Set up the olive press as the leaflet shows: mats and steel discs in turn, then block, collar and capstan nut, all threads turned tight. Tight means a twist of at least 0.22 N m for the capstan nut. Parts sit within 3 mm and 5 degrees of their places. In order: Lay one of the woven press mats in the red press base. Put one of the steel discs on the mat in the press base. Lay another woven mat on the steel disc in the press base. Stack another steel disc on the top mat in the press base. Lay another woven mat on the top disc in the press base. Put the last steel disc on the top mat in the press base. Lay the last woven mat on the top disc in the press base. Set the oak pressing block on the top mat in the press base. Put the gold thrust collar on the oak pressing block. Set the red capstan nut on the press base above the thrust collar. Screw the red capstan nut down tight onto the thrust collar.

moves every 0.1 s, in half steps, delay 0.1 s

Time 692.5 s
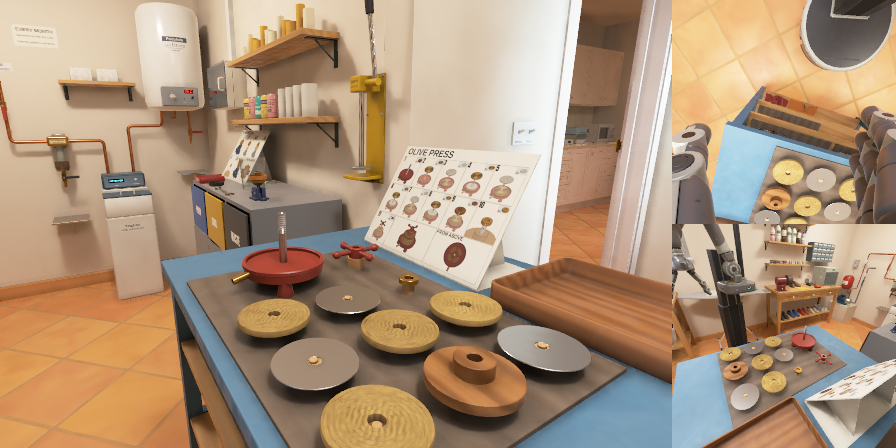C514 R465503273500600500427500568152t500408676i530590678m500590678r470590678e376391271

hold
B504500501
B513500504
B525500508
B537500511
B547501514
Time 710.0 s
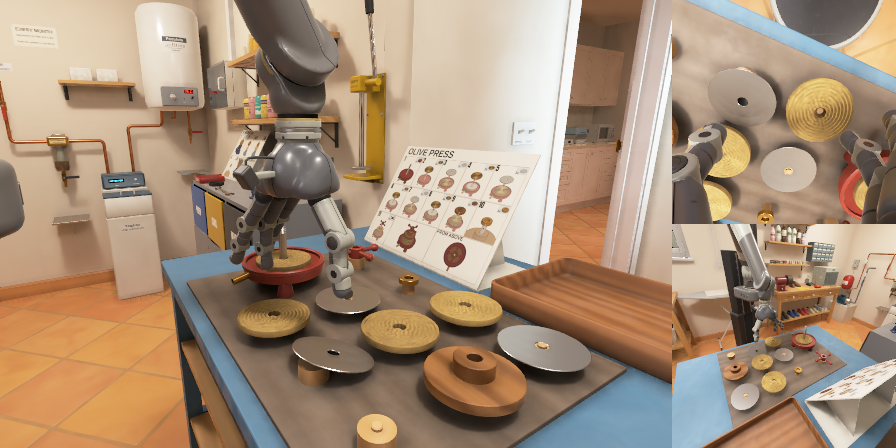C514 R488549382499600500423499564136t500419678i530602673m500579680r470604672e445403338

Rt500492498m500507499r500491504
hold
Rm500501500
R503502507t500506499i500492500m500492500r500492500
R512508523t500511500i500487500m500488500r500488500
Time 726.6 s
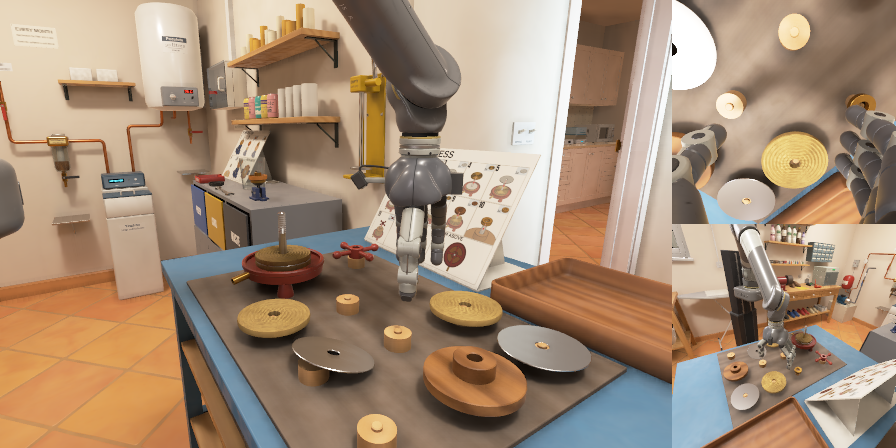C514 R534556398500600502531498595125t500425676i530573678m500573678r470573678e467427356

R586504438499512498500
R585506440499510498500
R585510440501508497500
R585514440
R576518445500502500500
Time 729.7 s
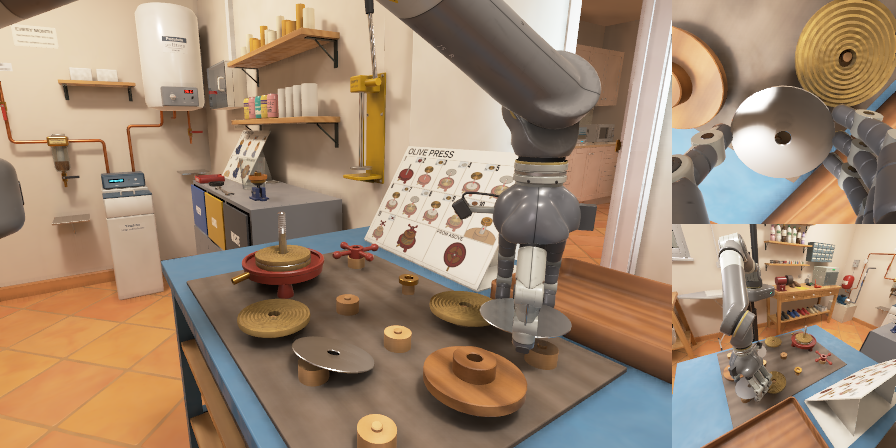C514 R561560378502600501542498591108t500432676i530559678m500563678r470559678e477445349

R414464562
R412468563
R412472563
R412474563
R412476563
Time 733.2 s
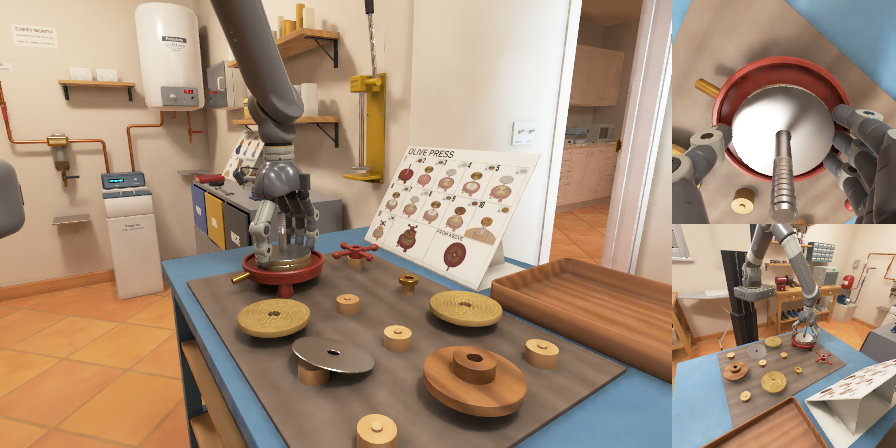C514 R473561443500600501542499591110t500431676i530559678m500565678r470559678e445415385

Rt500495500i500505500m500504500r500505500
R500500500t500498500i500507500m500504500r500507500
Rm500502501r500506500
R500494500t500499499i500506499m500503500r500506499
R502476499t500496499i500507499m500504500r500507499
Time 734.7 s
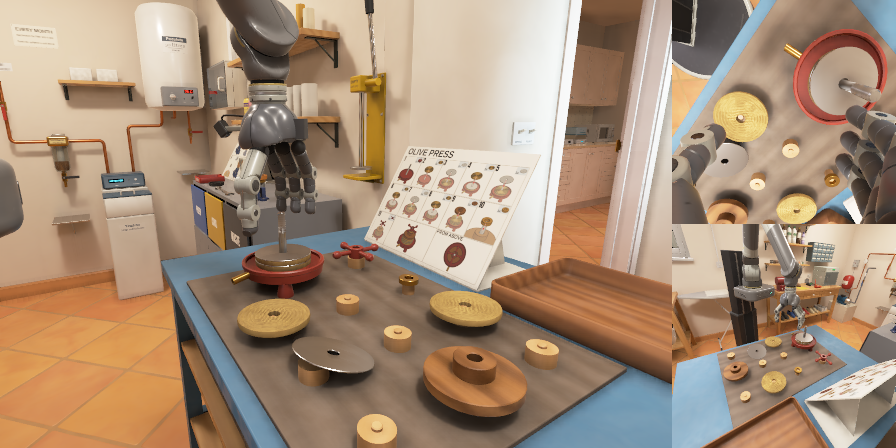C514 R475537412501600502536497593126t500424676i530573678m500574678r470573678e430396361

R504572426498494501500
R505578432
R505576441499498498500
R503562462
R500542480
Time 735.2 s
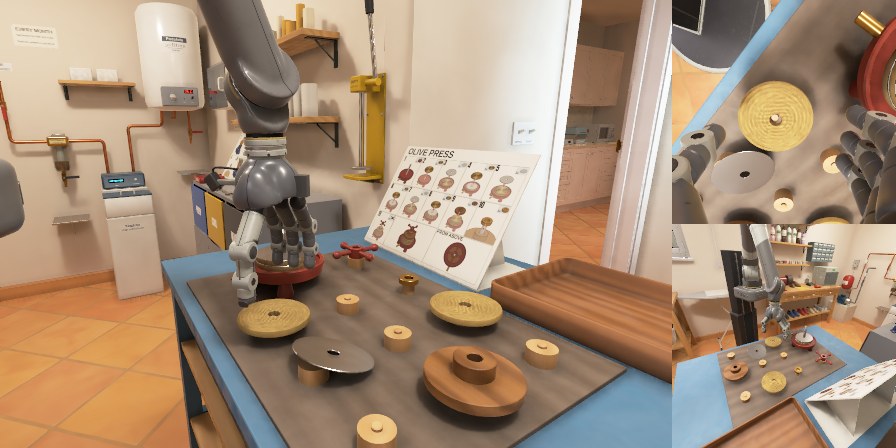C514 R476557394500600502533498595126t500424676i530573678m500573678r470573678e440401358

R499520494
hold
R500498500500500500500
hold
hold
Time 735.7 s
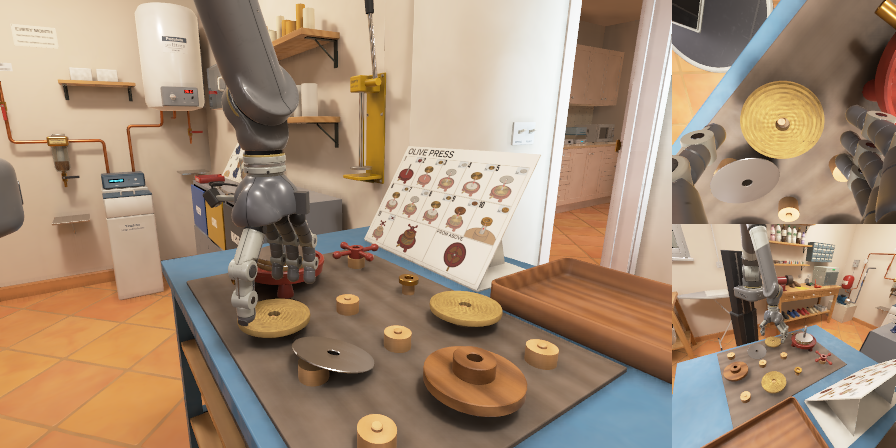C514 R476561392501600502532498595126t500424676i530573678m500574678r470573678e444404360

R498518501
R497538499
R497544499
R500538500t500506500i500495500m500496500r500496500
R499524498t500514500i500487500m500488500r500488500
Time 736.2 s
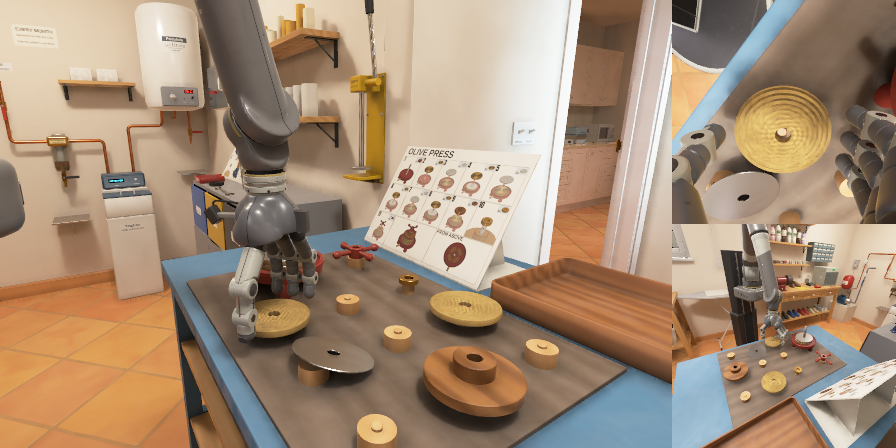C514 R476569392500600502532498595126t500424676i530573678m500573678r470573678e448408363

R500510500i500487500r500488500
Ri500487500m500488500r500488500
Rt500495500i500500501m500499500r500501500
Rt500500502i500500501m500497501r500501501
Rt500506502i500499501m500495501r500499501
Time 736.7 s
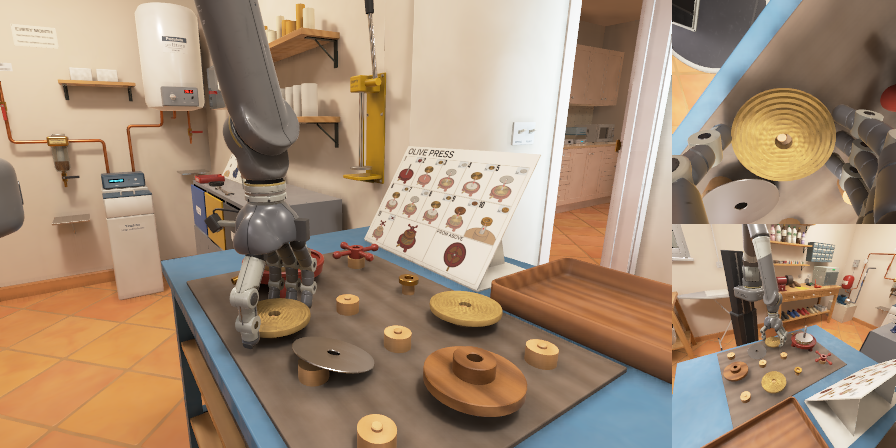C514 R476571392501600502532498595111t500431676i530560678m500565678r470562678e450410365

Rt500510501i500496500
Rt500513500i500492500m500490500r500492500
R500498500m500489500
R500488500t500511500i500493500m500487500r500494500
R500474500t500512500r500495500
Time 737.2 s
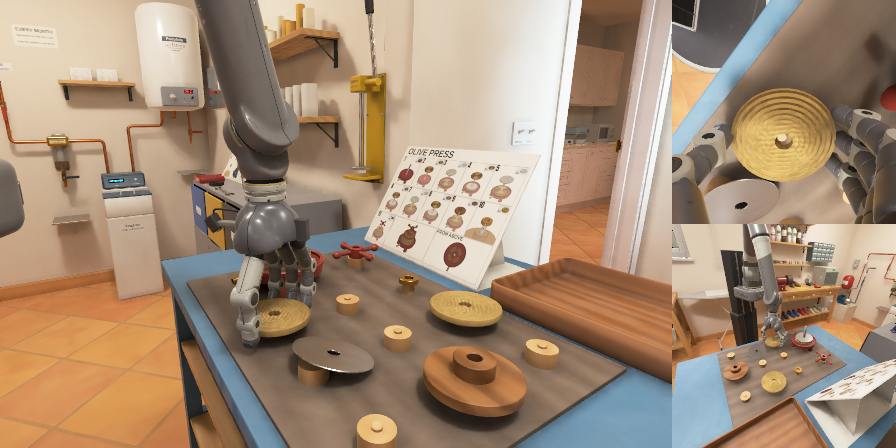C514 R476570392501600502532498595107t500434676i530557679m500564678r470558679e450410365

R499452507e474472472
R497432519
R496420537
R497420552
R497424563
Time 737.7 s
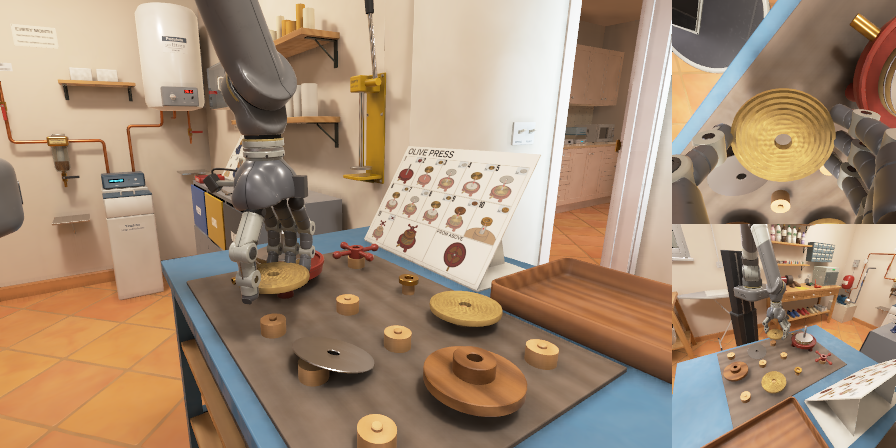C514 R475554398501600502532498595107t500434676i530556679m500564678r470558679e441401359

R496428570
R494434575
R494442579
R494458586
R495476592
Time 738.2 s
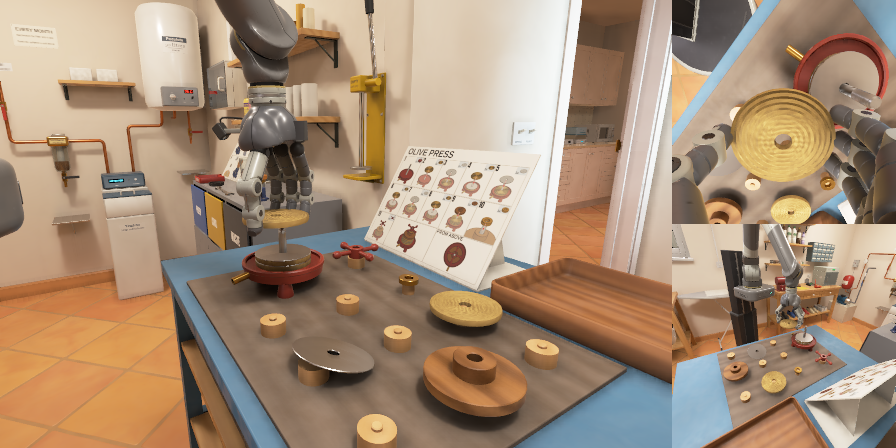C514 R474535418501600502533498595107t500434676i530556679m500564678r470558679e431396362

R495492596
R494502595
R493506573
R496504545
R499500522
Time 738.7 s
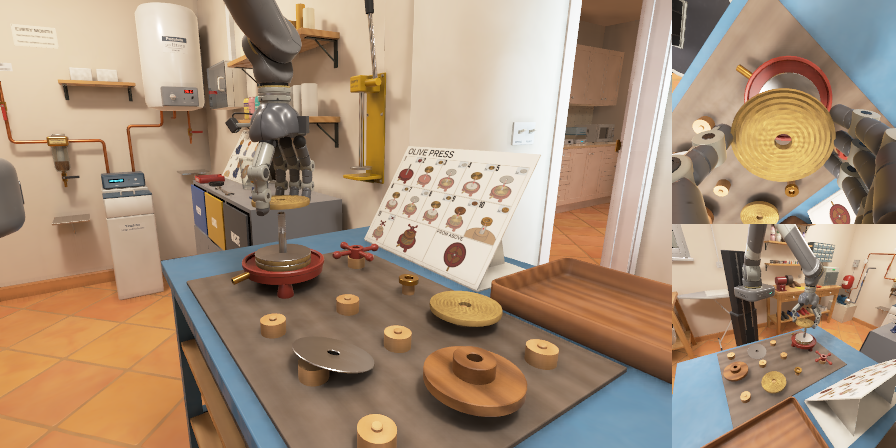C514 R473534441500600501532499595107t500434676i530556679m500564678r470558679e435402374

hold
hold
hold
R499512498
R497524499
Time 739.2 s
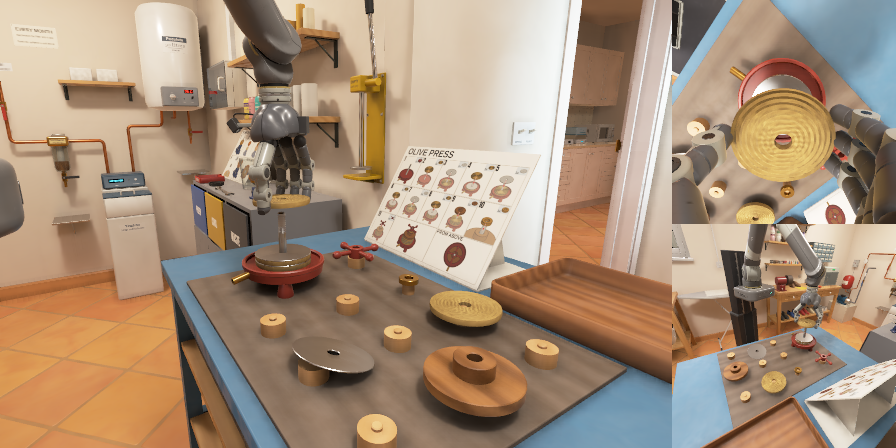C514 R473535443501600502533498595107t500434676i530556679m500564678r470558679e436403375

R497528499
R497528499
R497540499
R500554500
R500570500e532536523
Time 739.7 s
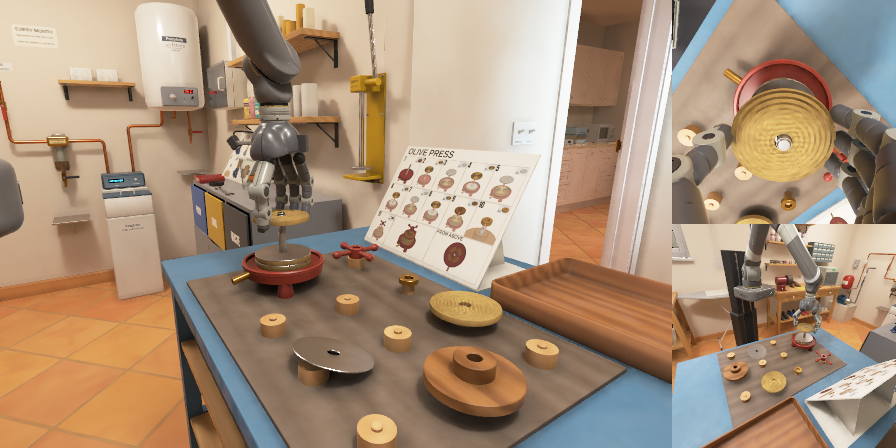C514 R472544443501600502532498595107t500434676i530556679m500564678r470558679e438406378

R500574500
R500558500
R500534500
R500514500
hold
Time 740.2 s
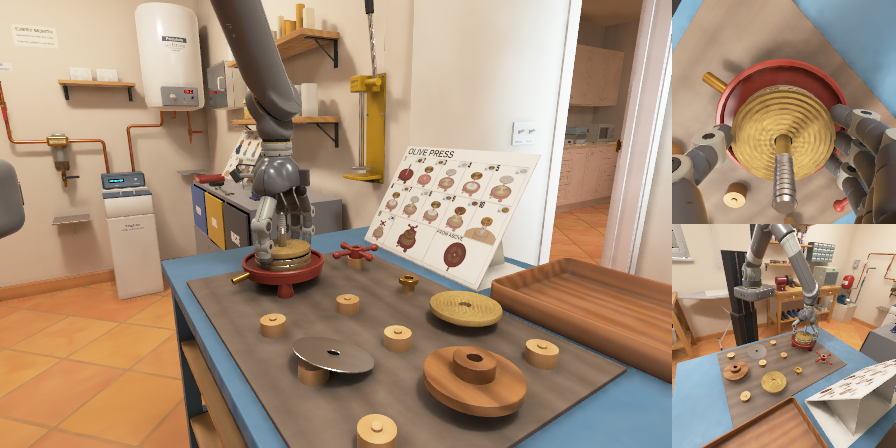C514 R473559443501600502532498595107t500434676i530556679m500564678r470558679e445414384

hold
Rt500511501i500496500m500489500r500497500
Rt500505502i500507501m500494501r500507501
Rt500493504i500529499m500503503r500529498
Rt500483502i500549491m500517502r500548490
Rt500476499i500556480m500520500r500553481
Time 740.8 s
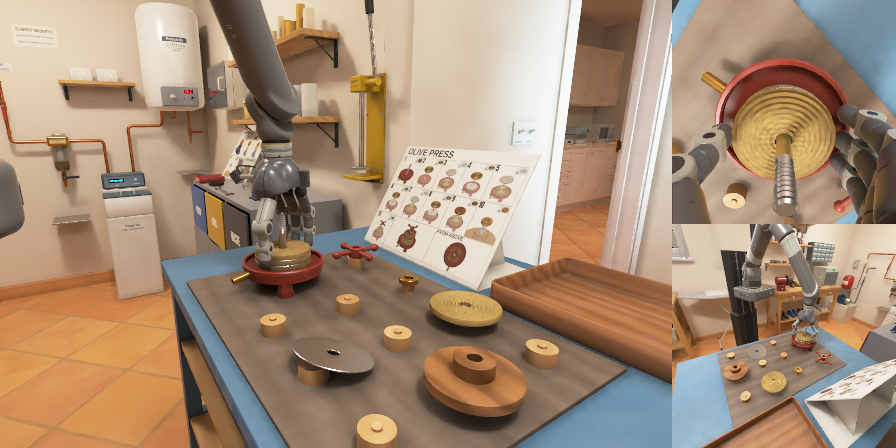C514 R473559443501600502532498595113t500430678i530574680m500566680r470575679e445414384

Rt500480497i500533485r500533485
Rt500491498i500518489m500512498r500518489
Rt500495499i500510492r500508494
Rt500497499r500507495
Rt500498499r500505496
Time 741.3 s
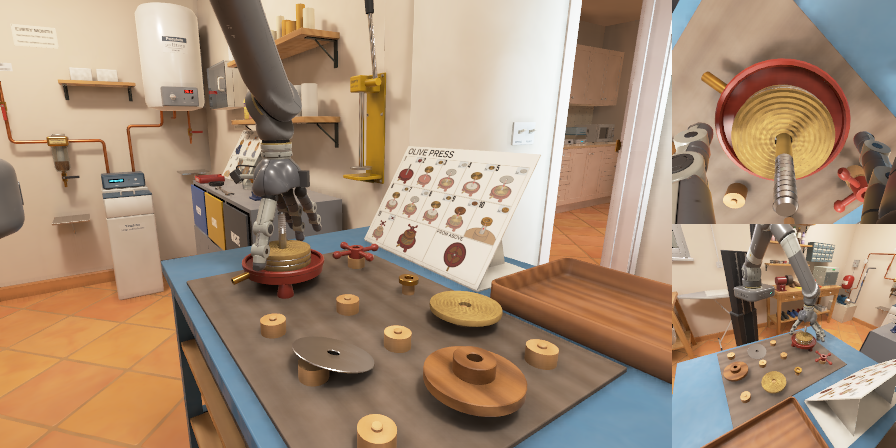C514 R473559443501600502532498595152t500408677i530622660m500590678r470620660e445414384

Ri500497502r500498502
Ri500486511r500486511
Ri500475517r500480514
Ri500475516r500479514
Ri500480511r500481510
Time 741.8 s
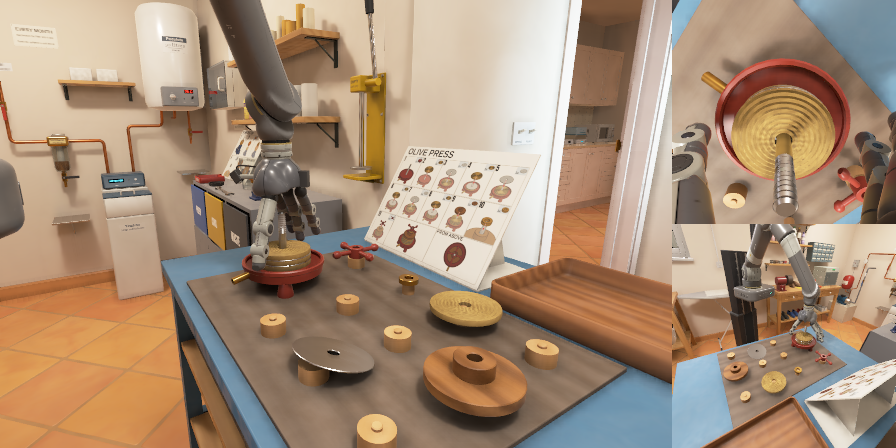C514 R473559443501600502532498595152t500408676i530603673m500590678r470606671e445414384

Ri500488505r500485507
hold
hold
R501478497
R502454495500498500500t500504500i500495500m500496500r500495500
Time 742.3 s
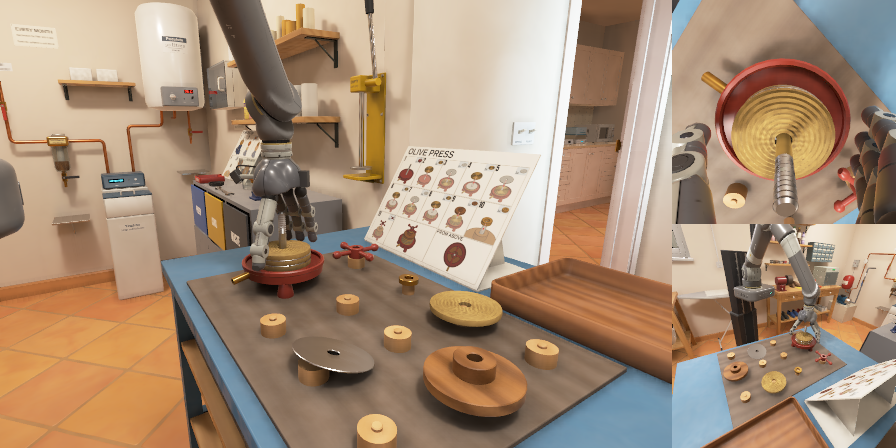C514 R473559443501600502532498595152t500407676i530590678m500590678r470591678e445414384

R505432482499488503500t500512500i500487500m500488500r500487500
R511422471495476504500t500512500i500488500r500488500
R518424457494468507500t500510500i500489500m500490500r500489500
R522434446493464510500t500507500i500495500m500497500r500496500
R527452433493464510500i500497500m500496500r500496500
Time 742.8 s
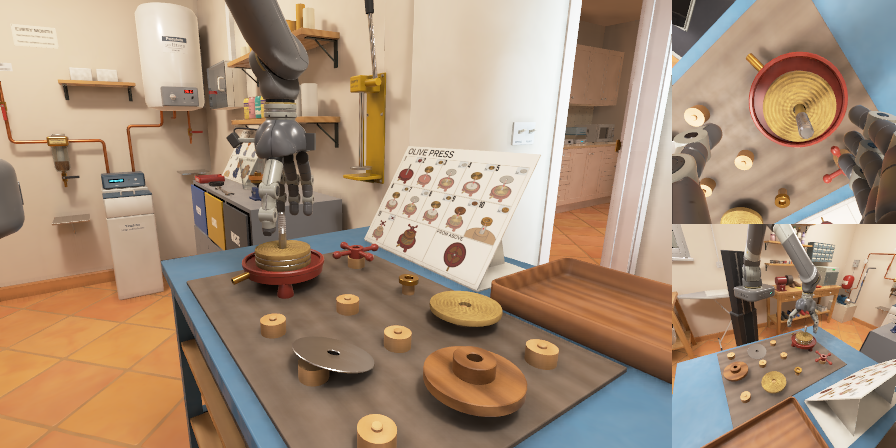C514 R476538433497600498510502600132t500421676i530575678m500576679r470576678e440404370

R532470425493464510500t500499500
R532488420495462509500t500500499
R533502417496462511500t500498500i500499500m500501500
R533514417496462511500t500504500i500497500m500499500r500497500
R534520419496464511500t500502500i500499500m500500499r500499500
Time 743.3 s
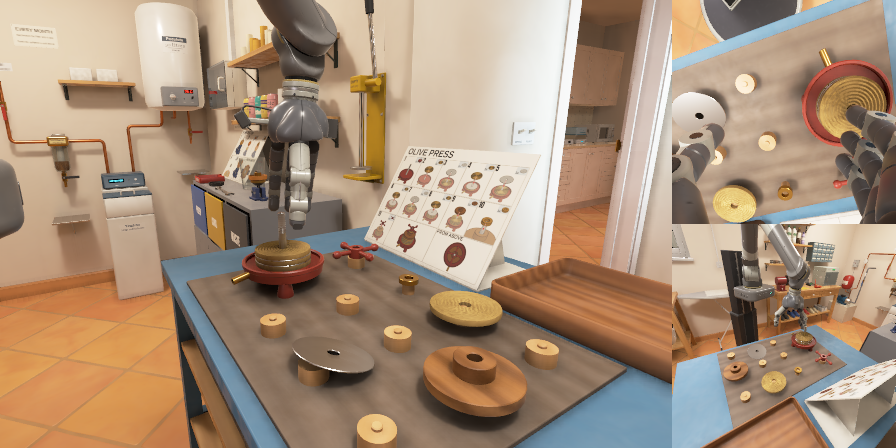C514 R484535414490599493477504597130t500422676i530574678m500575679r470574678e442403360

R532524420496464511500t500507501i500497501m500497500r500497501
R532528420496464511500t500501500i500501500m500500499r500501500e536522467
R531532423497464512500
R532534425499464512500t500498499m500501500
R530536425499464512500
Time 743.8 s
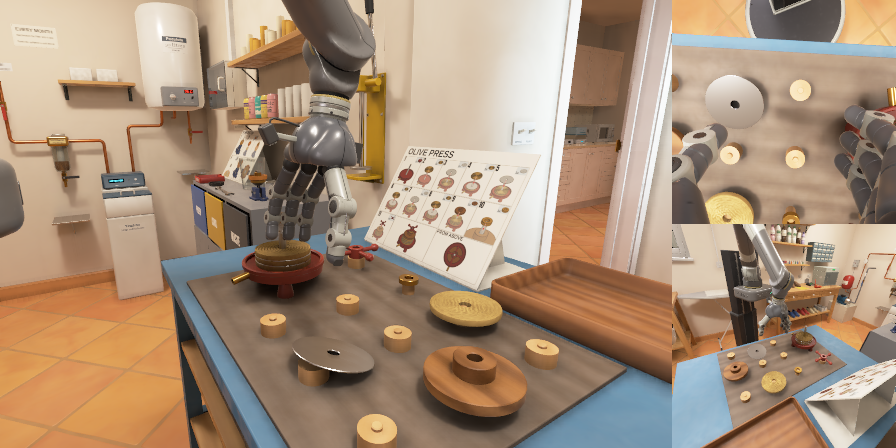C514 R492542391483598486444502583125t500425677i530572678m500573678r470572678e450408350

R529540426499464513500r500501500
R528546431501466513500
R527550438500468511500
R517550455499480507500
R509542476499492503500
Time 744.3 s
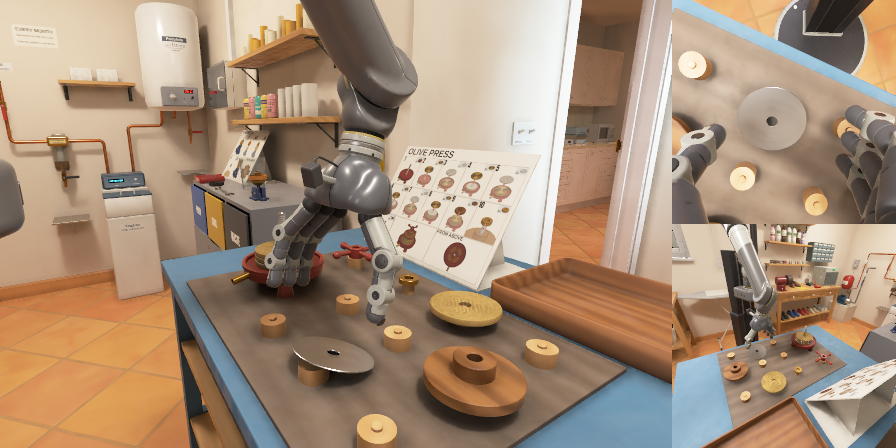C514 R499555372476595481421493561126t500424676i530573678m500574678r470573678e460417343

R504524489
hold
R500500500
hold
hold
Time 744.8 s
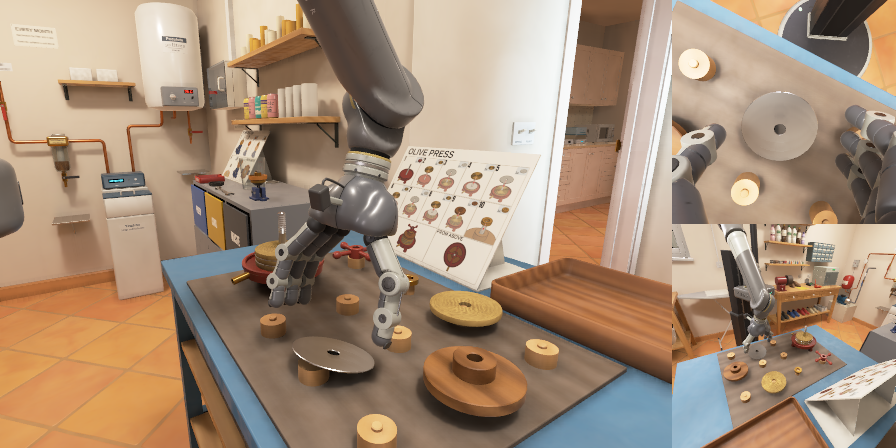C514 R500559370476595480420493559126t500424676i530573678m500574678r470573678e464421342

R500520500
R498540501
R500554500
R500556500
R500540500502500499500
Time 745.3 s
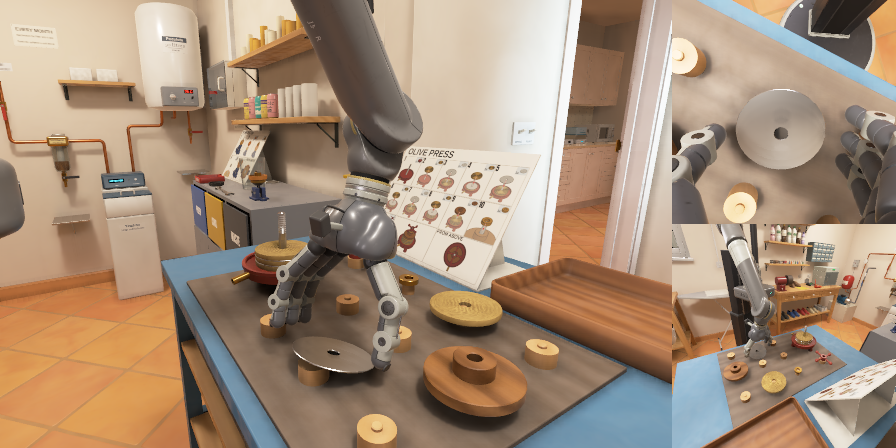C514 R500570370476595480420492559126t500424676i530573678m500574678r470573678e469428344

R500522500
hold
R500502500
R500502500t500509500i500492500m500492500r500492500
Rt500513500i500488500m500488500r500489500
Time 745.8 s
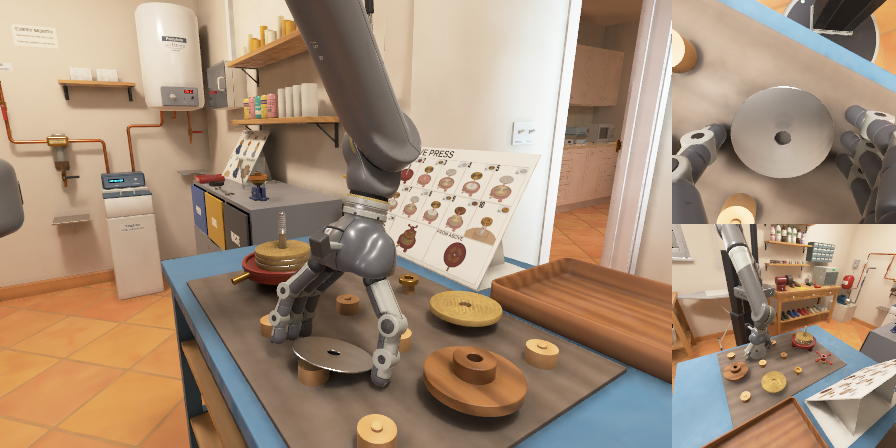C514 R500573370477595480420493559126t500424676i530573678m500574678r470573678e470429344

Ri500488500m500488500r500489500
Ri500489500m500488500r500489500
Rt500496501i500495500m500501500r500495500
Rt500494500i500495500r500495500
Rt500499500i500499500m500499500r500501500
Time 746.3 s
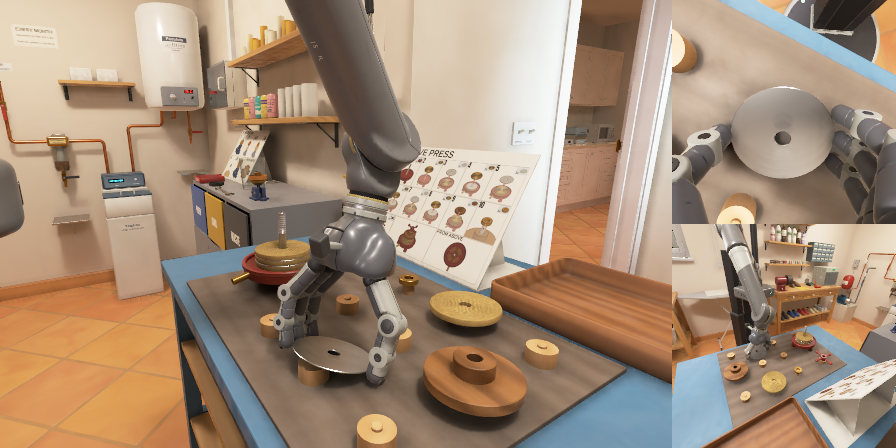C514 R500573370477595481420493559110t500430676i530558678m500564678r470559678e470429344

Rt500506500i500497500m500495500r500498500
Rt500509500i500497500m500494500r500496500
Ri500496500m500494500r500495500
Rt500508500i500496500m500493500r500495500
Rt500507501
hold
Rr500497500
hold
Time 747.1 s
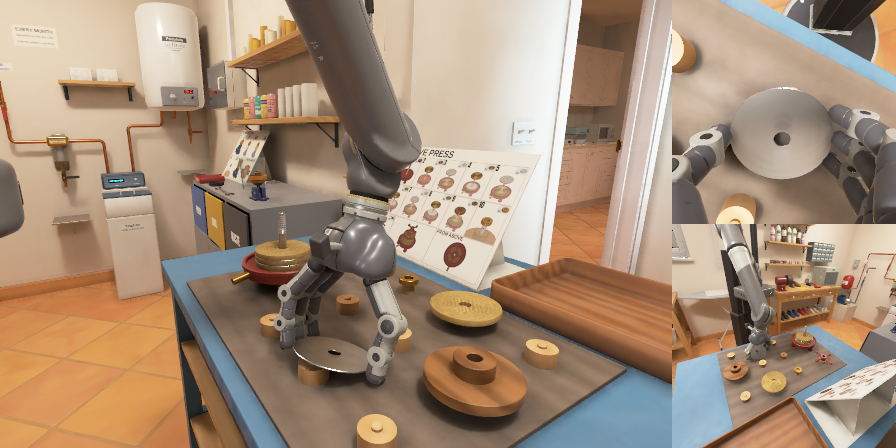C514 R500573370477595481420492559108t500432676i530555678m500562678r470557678e470429343

R500496500
R500488500
R499470503e490484491
R497446508
R492428521
R484418542502500499500
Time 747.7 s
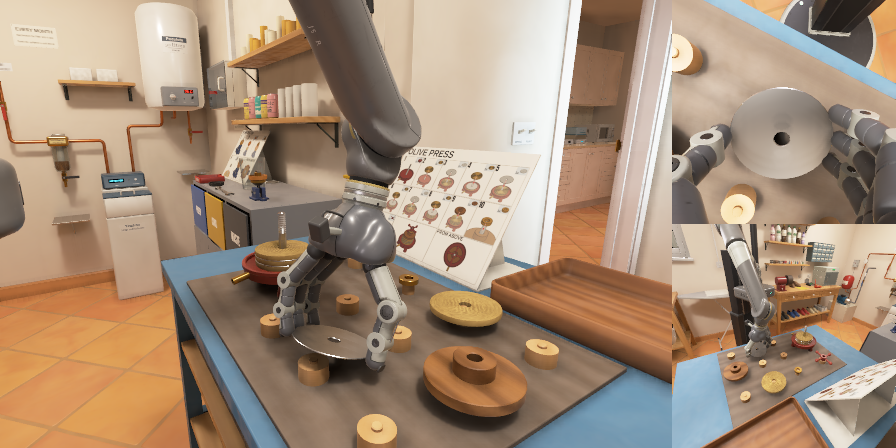C514 R500566371477595481420492559108t500431676i530555678m500562678r470557678e467425342

R476420559503500497500
R471428572505500496500
R467438578507500495500
R465448583508500492500
R464454588509500491500
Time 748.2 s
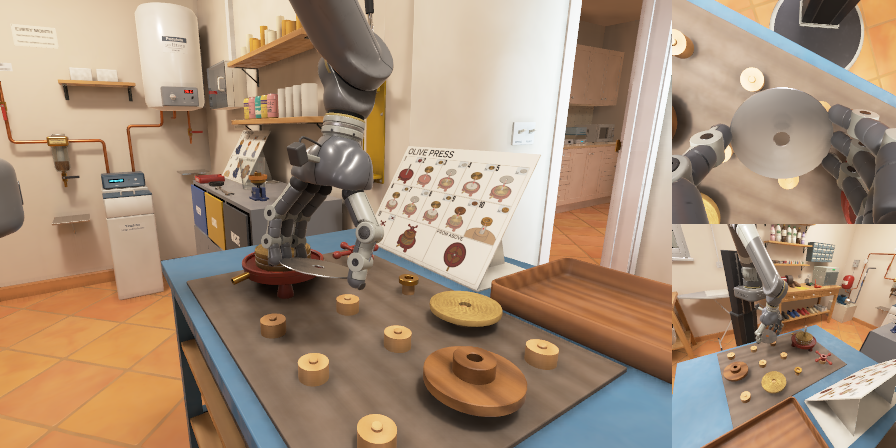C514 R494546387481597484419494559108t500431676i530555678m500562678r470557678e456412347

R463458590511500491500
R463460590512500488500
R463462590512500488500e469478518
R462464591511500491500e476484519
R463468590509500491500e479488527
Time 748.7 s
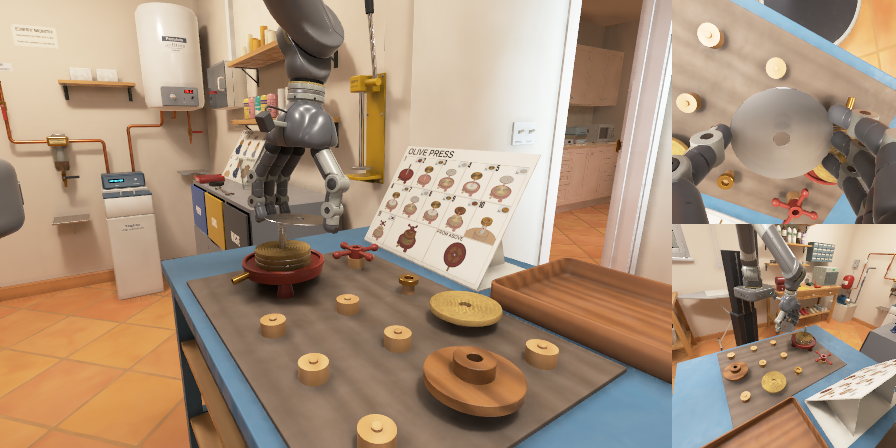C514 R484535413492599494419497559108t500431676i530555678m500562678r470557678e446404354

R464482592509500491500
R461500596508500494500
R467510583505500496500
R477510561
R487506534
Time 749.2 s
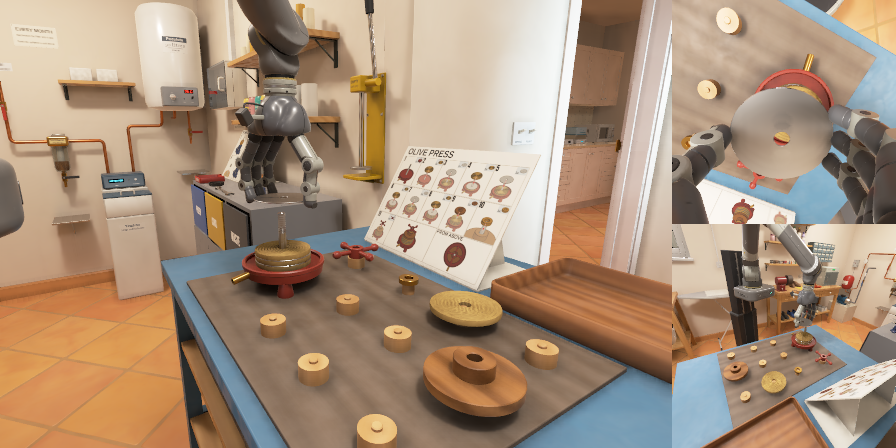C514 R475532438498600500419499559108t500431676i530555678m500562678r470557678e444405365

R495502513
hold
hold
hold
R499512498502500499500
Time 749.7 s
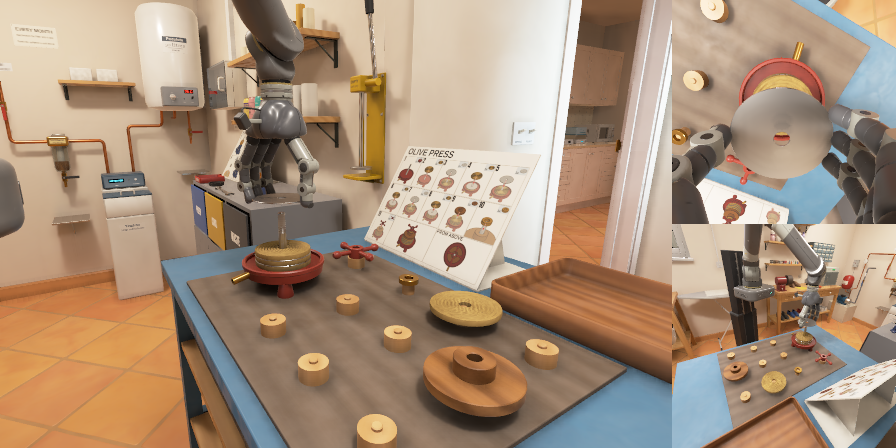C514 R473533443499600501419499558108t500431676i530555678m500562678r470557678e444406368

R498526496
R499532498
R498532501
R498534501
R499540498
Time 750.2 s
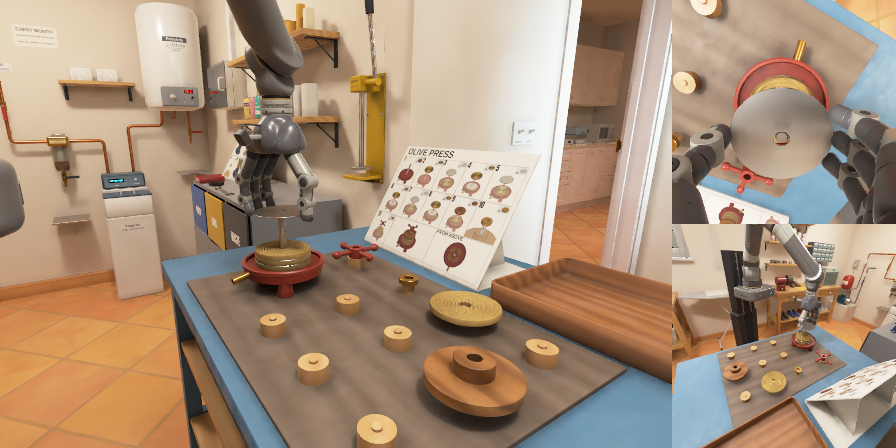C514 R473540443499600501419498558108t500431676i530555678m500562678r470557678e447409369

R500560500
R500576500t500506500i500498500m500495500r500499500
R500564500500500500500t500502500i500499500m500498500
R500538500t500499500i500501500m500501500r500501500
R499514498t500498500i500502500m500502500r500502500
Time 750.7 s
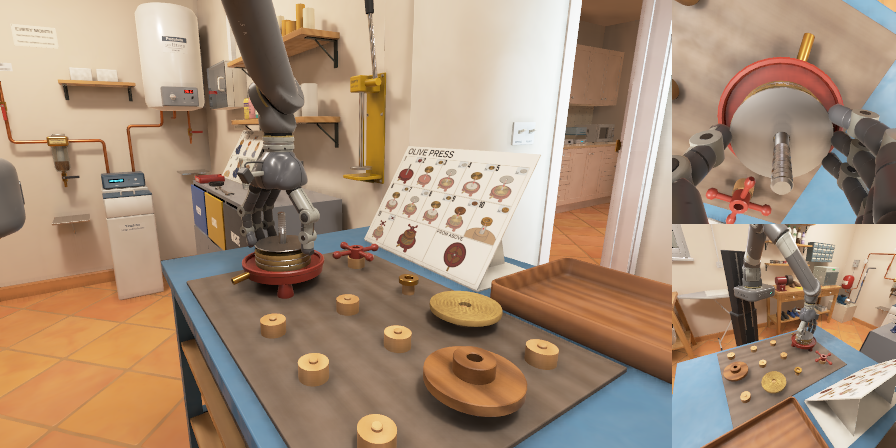C514 R473557443498600501419498559108t500431675i530555678m500562678r470557678e453417375

R499504498t500497500i500504500m500504500r500504500
Rt500496500i500505500m500504500r500505500
Rt500495500i500512500m500507500r500510500
Rt500499500m500503500
R500492500t500501500
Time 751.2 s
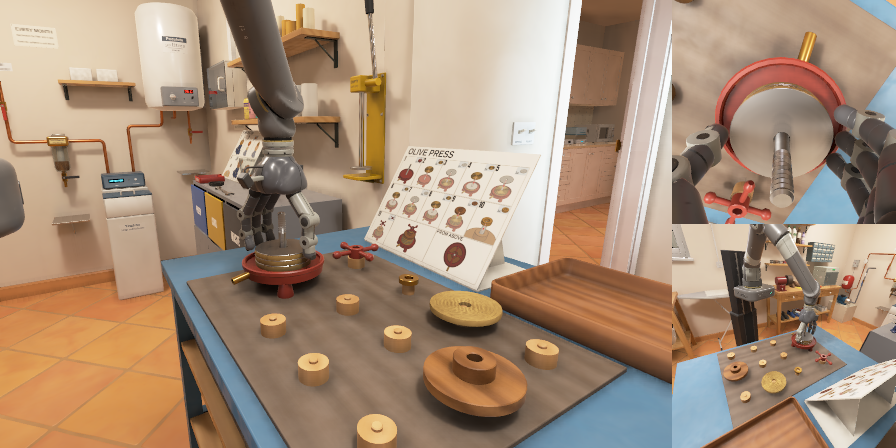C514 R473558443499600501419498559120t500426676i530564678m500569678r470564678e454418376

R502474499t500498500i500508500m500504500r500507500
R507450495i500506500r500506500
R516424491
R528414485e482466455
R550418474
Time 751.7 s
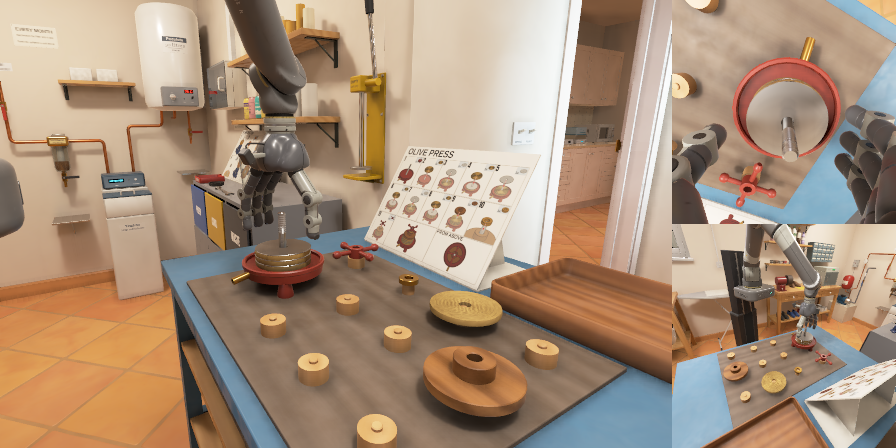C514 R475545441499600502419499558125t500425676i530573678m500573678r470573678e450412372

R570438465
R583464459
R589488454
R593506452
R593518452500502500500
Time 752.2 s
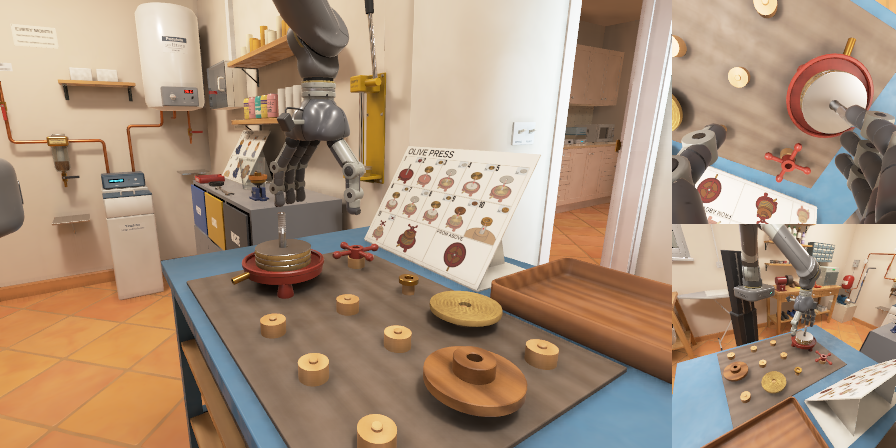C514 R496533430499600501419498558125t500424676i530573678m500573678r470573678e451409361

R591524453
R589530454
R589534454
R587536455499502498500e543550483
R586536453
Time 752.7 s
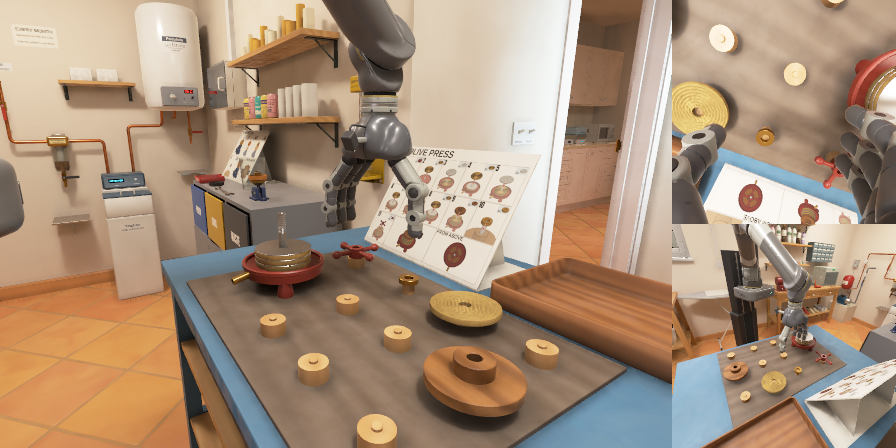C514 R521541417498600501419498559126t500424676i530573678m500573678r470573678e462420356

R585538456
R585540456
R584544457
R580548458
R570548465
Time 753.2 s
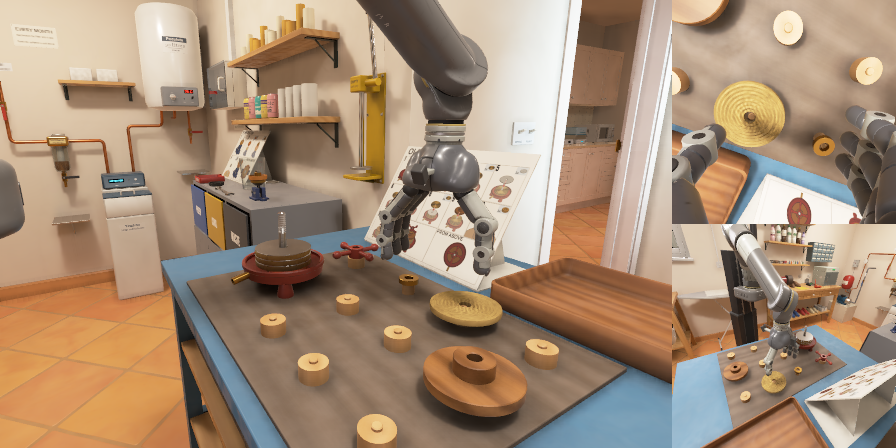C514 R544553404498600501420498560126t500424676i530573678m500573678r470573678e473436352

R549542476
R527528488
R509512496
hold
hold
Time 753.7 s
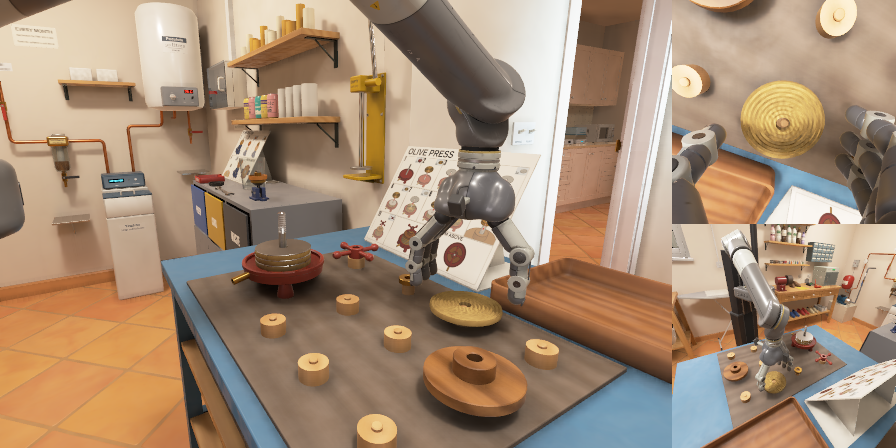C514 R553561399498600501420498560126t500424676i530573678m500573678r470573678e478448353

hold
hold
R498520501
R496540502
R499546503
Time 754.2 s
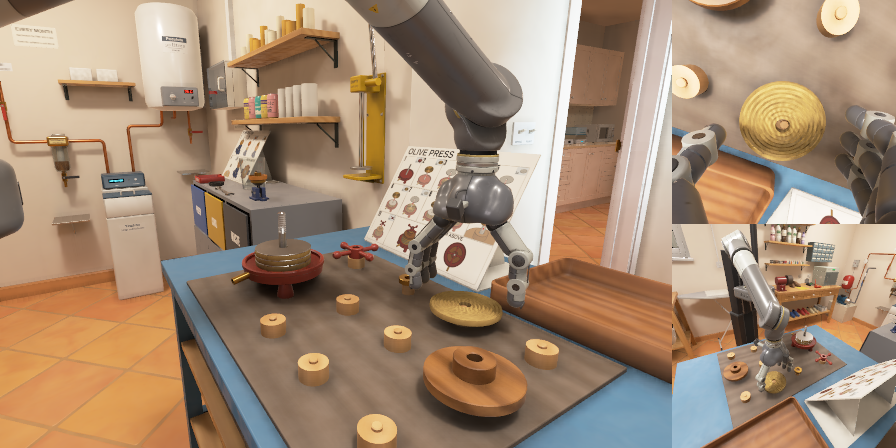C514 R553564399499600501420498560126t500424676i530573678m500573678r470573678e479448353

R501538502t500507500i500496500m500495500r500496500
R498524501t500515500i500489500m500487500r500488500
Ri500489500m500487500r500488500
R500502500t500508500i500489500m500487500r500488500
Rt500495501i500501500m500498501r500501500
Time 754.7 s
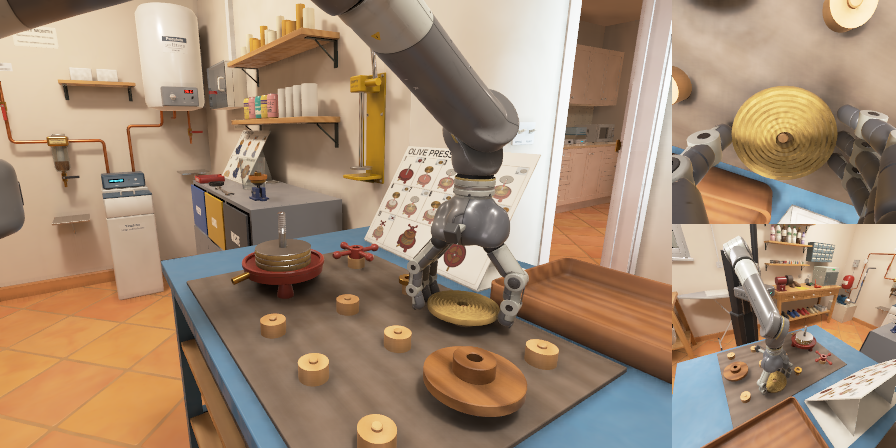C514 R553571400499600501420498560110t500433676i530563678m500566677r470562678e480453354

Rt500499501i500501500m500495501r500501500
Rt500506501i500499500m500494501r500499500
Rt500512501i500496500r500496500
Rm500495500
Rt500513500i500493500m500488500r500493500
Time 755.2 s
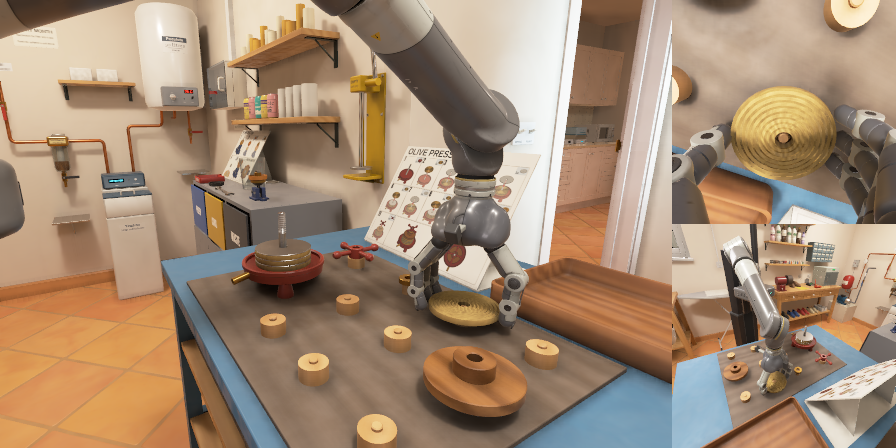C514 R553571399499600501420498560109t500434677i530560678m500566678r470559678e480453354

R500496500m500486500
R498484501t500512500r500493500
R493466503r500495500
R473446514
R452432525e475434493
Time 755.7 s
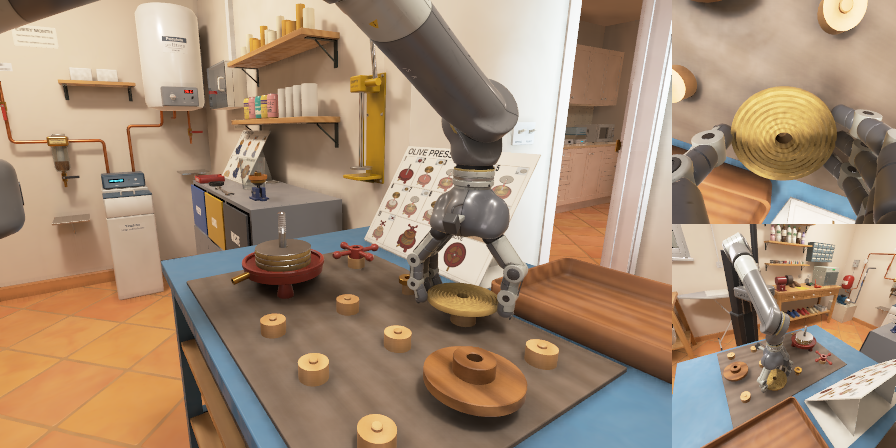C514 R552566400499600501420498560108t500433676i530558678m500565677r470557678e479450353

R432432534e470428496
R421442539
R415450544
R412454548
R409458547499500503500
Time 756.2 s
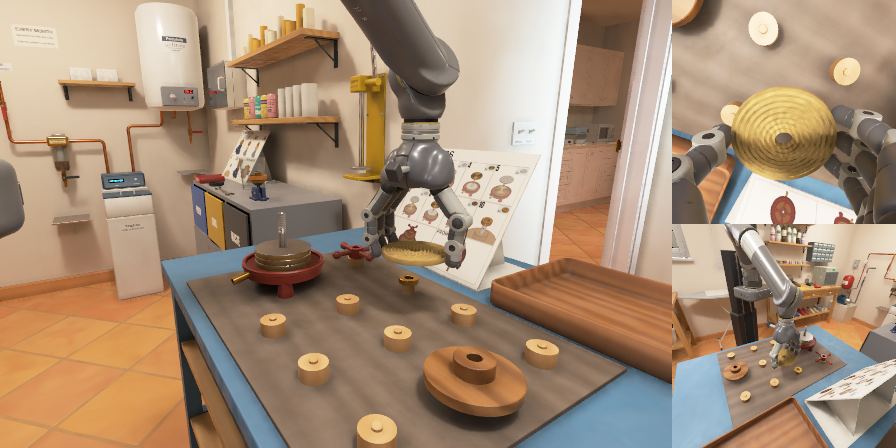C514 R532549411500600501420499560108t500433676i530558678m500565677r470557678e470431353

R409460547
R409462547
R409464547
R410464549
R408466549e464466514
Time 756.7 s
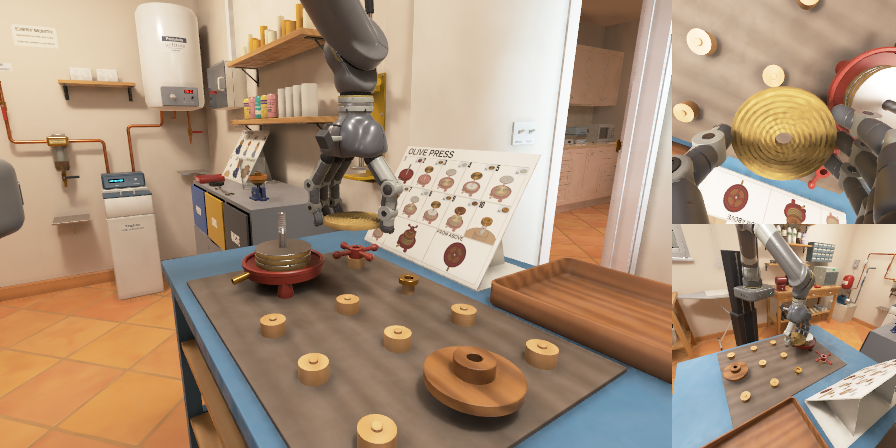C514 R507539425499600501420499560108t500433676i530558678m500565677r470557678e458416358

R405472548
R407480548
R406492550
R411502546
R432504534501500502500
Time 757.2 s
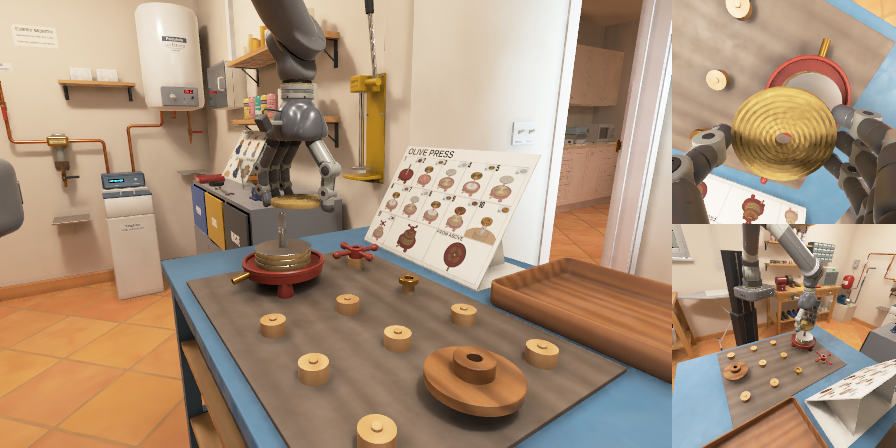C514 R481534439499600501420499560108t500433676i530558678m500565677r470557678e448408364

R457502521
R481502511
hold
R500500500
hold
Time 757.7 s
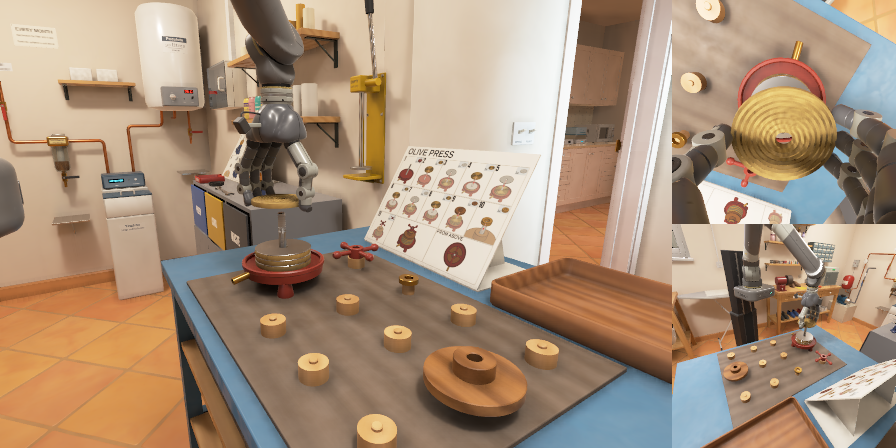C514 R473534443499600501420498560108t500433676i530558678m500565677r470557678e445407368

hold
hold
R502514499
R504528498
R502534499
R502536499
